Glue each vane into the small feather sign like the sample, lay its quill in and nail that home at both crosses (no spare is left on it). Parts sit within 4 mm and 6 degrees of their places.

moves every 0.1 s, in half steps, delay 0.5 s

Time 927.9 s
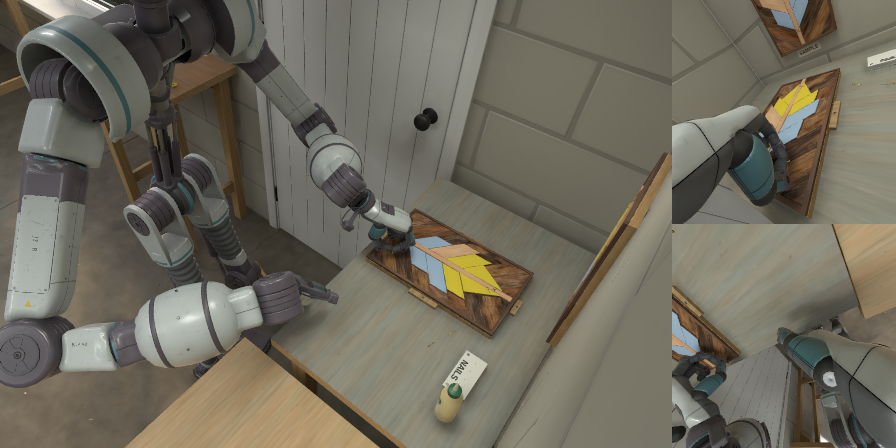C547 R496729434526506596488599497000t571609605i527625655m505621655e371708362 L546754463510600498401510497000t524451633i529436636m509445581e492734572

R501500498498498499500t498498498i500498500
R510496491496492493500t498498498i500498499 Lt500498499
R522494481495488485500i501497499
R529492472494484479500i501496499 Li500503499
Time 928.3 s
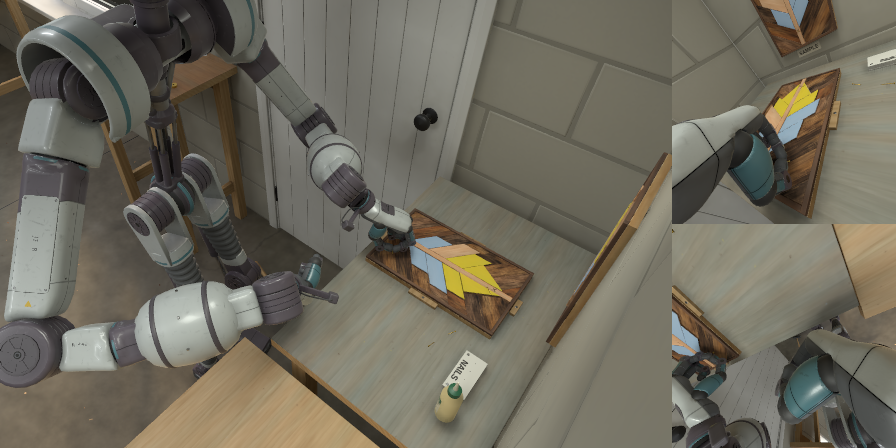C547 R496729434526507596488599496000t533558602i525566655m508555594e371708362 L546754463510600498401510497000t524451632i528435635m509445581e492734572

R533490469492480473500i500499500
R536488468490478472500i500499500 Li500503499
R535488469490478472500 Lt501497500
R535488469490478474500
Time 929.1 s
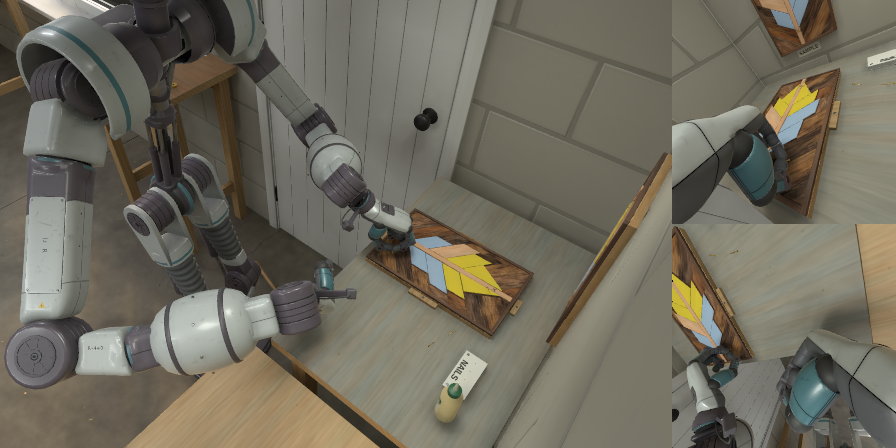C547 R504726425507511599516598488000t530555600i526560654m508555593e382708361 L546754463510600498401510497000t523451632i528435635m509445581e492734572

R536494487490478474500i500499500
R537498497490478472500
R537500504491480471500
R537502512492480473500
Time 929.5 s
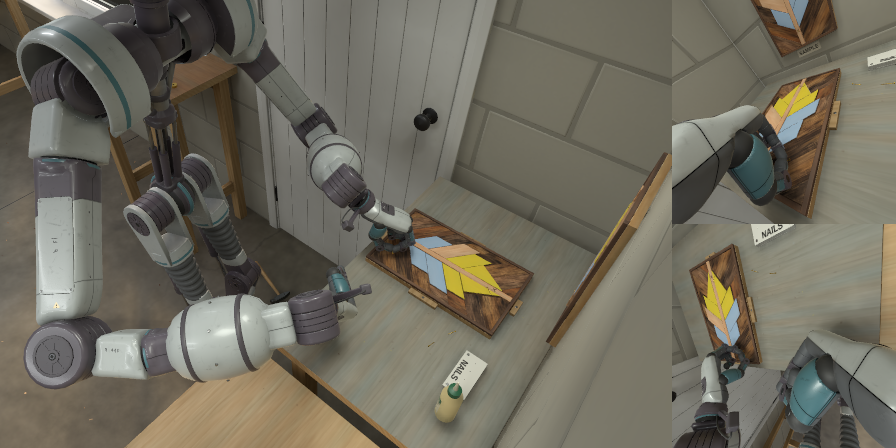C547 R511724419494517598537592487000t530555600i526560654m508555593e390708362 L546754463510600498401510497000t524451633i528436635m509445581e492734572

R538504516490480474500
R540506522490478472500
R538508524491478471500
R539508526491480471500
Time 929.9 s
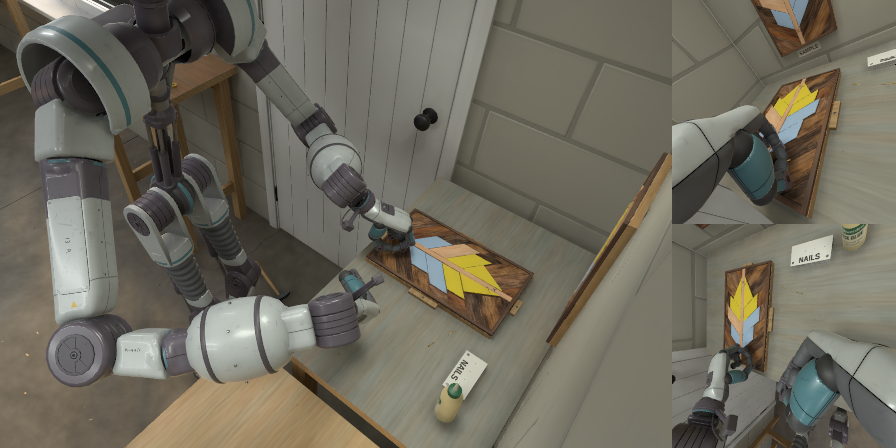C547 R519724418482526595557581489000t530555600i526560654m508555593e399709363 L546754463510600498401510497000t524451633i529437635m509445581e492734572

R537508527490480472500
R537508527490480472500
R538508528492480473500 L503500503498500501500
R538510528492480473500 L516502512493500504500
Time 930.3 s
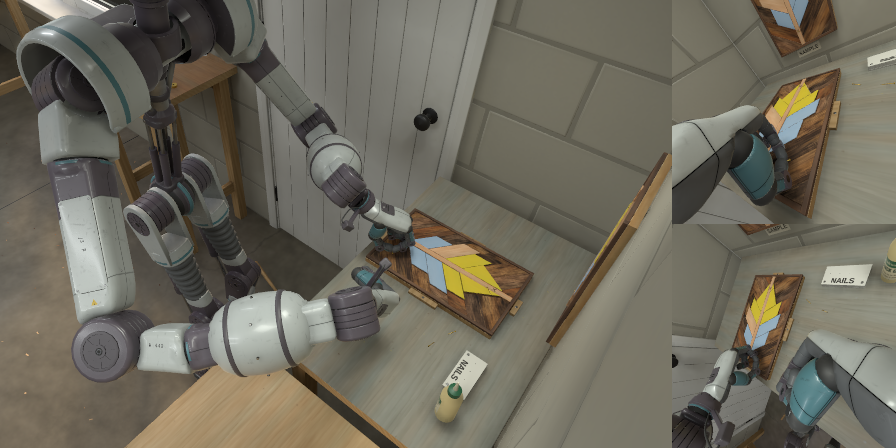C547 R527725422473537589574567495000t530555600i526560654m508555593e408710367 L546754463510600498401510497000t524451633i529437635m509445581e492734572

R538508528490478472500 L532504524485498506500
R537506527490478472500 L540504530482498510500e499488546
R537508527491480471500 L541504532482500510500
R538510528492480473500 L540504530481498508500
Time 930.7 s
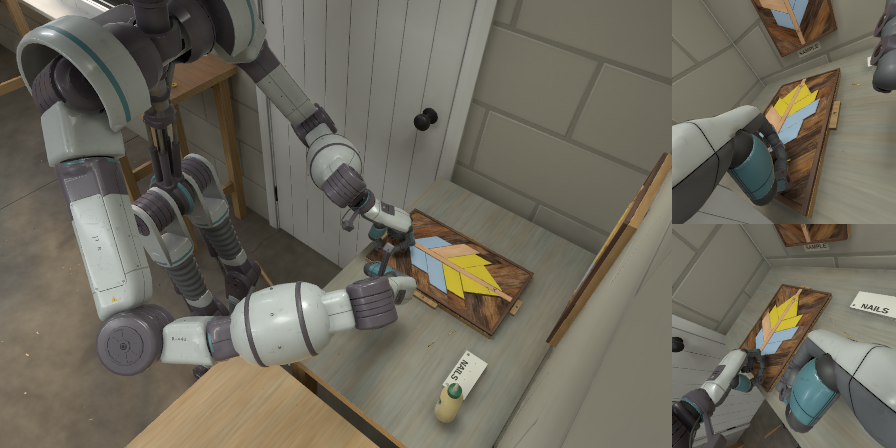C547 R535727427468548582586550504000t530555600i526560654m508555593e416712371 L546754463510600498401510497000t524451633i529437635m509445581e492734572

R535510527490478474500 L535506525479498506500
R535506527490478472500 L520506517474496504500
R535508527491480471500 L507506510468496499500
R535508527492480473500 L500506506466494498500
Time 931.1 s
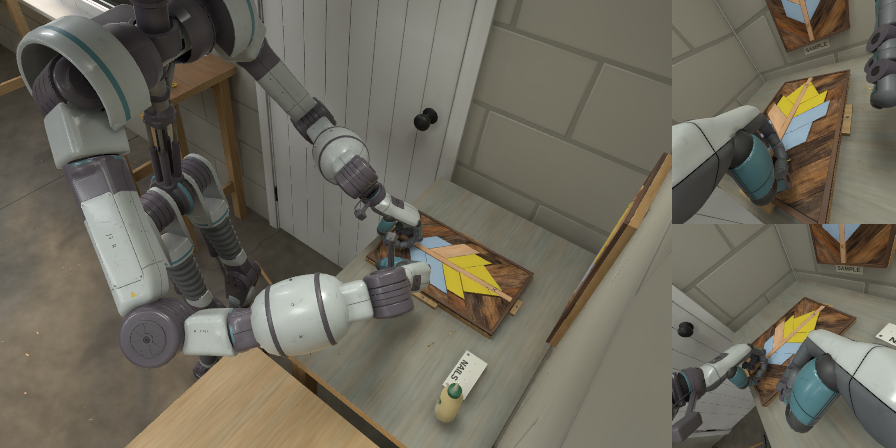C547 R543730433467560573593532516000t530555600i526560654m508555593e424713376 L553755468504599487400503495000t524451633i529437635m509445581e492732580

R535508527492478473500 L500502506465492496500
R535508527490478472500 L500502506465490494500e444510535
R535510527490480472500 L497504505465488494500
R535508527491480471500 L497502505465488496500
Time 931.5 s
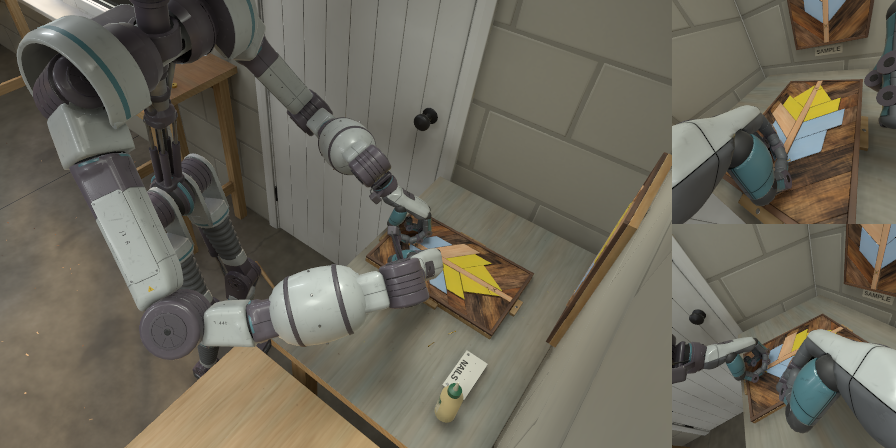C547 R550732438469571563594514530000t530555600i526560654m508555593e432713381 L558756471501595469400499492000t524451633i529437635m509445581e486732589

R533508528491478471500 L497502505467488495500
R535510525490478474500 L499502504467486493500
R535510527490478474500 L499502504467486493500
R533510528491478471500 L499502504468486491500e419524489
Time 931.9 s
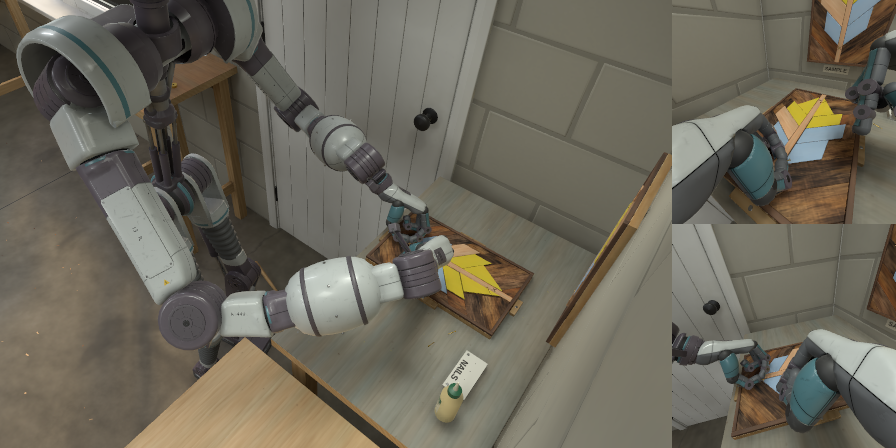C547 R558735444475581553589498545000t530555600i526560654m508555593e439713386 L558756471508584446401500485000t524451633i529437635m509445581e474734596

R533510528491480471500 L497502505468484491500
R533510526491480471500 L495504504468484491500
R533510526490478474500 L497504503468486491500
R532510524490478474500 L499504502469492488500
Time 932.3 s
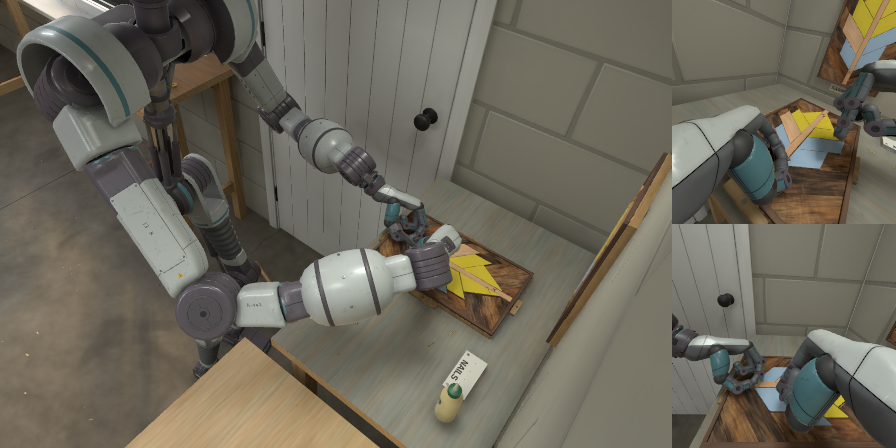C547 R566737449484588545579484559000t530555600i526560654m508555593e446712391 L559756471517568429403499476000t524451633i529437635m509445581e459739597

R532508524492480473500 L499502502469496488500
R525510520494486479500 L499504504474498491500
R517506516495490485500 L499504502481500493500
R510502505 L500504500491500497500
